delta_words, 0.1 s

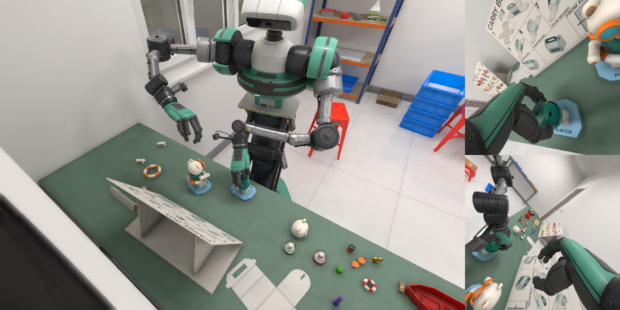R -159 502 627, 12 93 -35, 79 -30 -54, 36, tips 14 21 124, 24 73 125, 7 73 125, -10 41 66, -21 40 59. L 21 718 618, 25 97 -5, 23 -1 97, 50, tips 13 -14 124, 24 -77 125, 6 -79 125, -10 -43 56, -22 -42 51. Base. Camera 1619, -2 68 73, 100 2 0

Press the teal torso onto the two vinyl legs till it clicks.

R right 0 open 1t500500500i500501500r500500499l500500499 L left 2 up 9 open 15t501506500i500491500m500490500r500501504l500501503 B500500500
